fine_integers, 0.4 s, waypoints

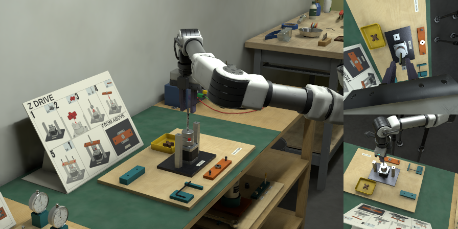R 764 -30 210, 1 -1 -100, -100 -1 -1, 26. Base. Camera 24 1317 761, 48 -81 -35, -86 -51 0
76370,-2981,20972,22271,-22147,184,2638,0,0,0

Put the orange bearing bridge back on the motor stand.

74140,-3146,24972,22359,-22092,144,4838,20,26,1
